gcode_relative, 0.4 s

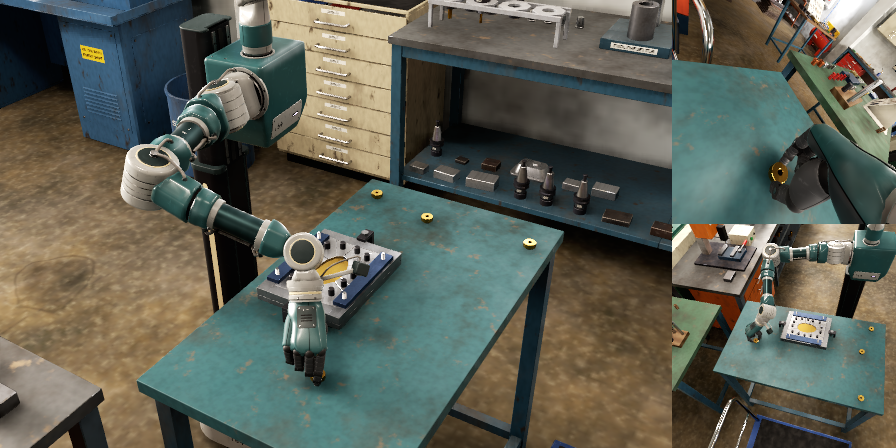R 502 -543 18, 0 0 -100, 50 -87 0, 11, tips 15 28 124, 15 64 125, 7 44 67, -9 40 59, -21 40 54. Base. Camera 1051 -1426 993, -42 74 -53, 88 48 -3

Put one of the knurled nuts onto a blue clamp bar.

G91 G1 X-0.3 Y1.2 Z25.0 A-0.3 B-0.3 C0.5 S0.0
M100 (thumb) 0.4 2.3 -0.2
M100 (index) 0.3 -1.3 0.7
M100 (middle) 0.1 1.1 -2.8
M100 (ring) -0.9 0.9 -0.7
M100 (little) -0.3 0.8 -1.1
